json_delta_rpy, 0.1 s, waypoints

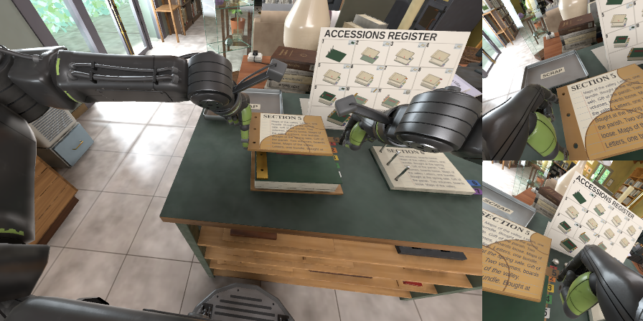R 466 -195 111, 19 10 -98, 97 -19 17, 0, tips 21 44 80, 16 55 126, 6 44 75, -10 40 66, -20 34 61. L 485 33 113, 4 -32 -95, -99 -17 2, 57, tips -3 0 122, 11 -100 124, 6 -44 71, -10 -40 63, -21 -39 57. Base. Head 7 49. Camera 100 12 435, 65 8 -75, 12 -99 0

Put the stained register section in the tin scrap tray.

{"right": {"position": {"x": -1.4, "y": 8.5, "z": 0.4}, "rotation": {"roll": 0.8, "pitch": -0.7, "yaw": 1.3}, "thumb": {"thumb_x": 0.0, "thumb_y": -0.2, "thumb_z": -0.3}, "index": {"index_x": 1.4, "index_y": -6.3, "index_z": -1.9}, "middle": {"middle_x": -0.1, "middle_y": -0.6, "middle_z": -0.6}, "ring": {"ring_x": 0.2, "ring_y": 0.2, "ring_z": 0.5}, "little": {"little_x": 0.2, "little_y": -0.1, "little_z": 0.0}}, "left": {"position": {"x": -1.9, "y": -9.8, "z": 1.3}, "rotation": {"roll": -0.7, "pitch": -0.2, "yaw": -0.5}, "grip": 0.55, "thumb": {"thumb_x": 18.0, "thumb_y": -1.2, "thumb_z": 3.0}, "index": {"index_x": 4.1, "index_y": 5.6, "index_z": 1.8}, "middle": {"middle_x": 0.0, "middle_y": 0.1, "middle_z": 0.1}, "ring": {"ring_x": -0.1, "ring_y": -0.1, "ring_z": -0.1}, "little": {"little_x": 0.6, "little_y": -0.2, "little_z": 0.8}}, "base": {"forward": 0.0, "left": 8.4, "turn_left": 0.0}, "head": {"pan": -0.2, "tilt": -0.1}}
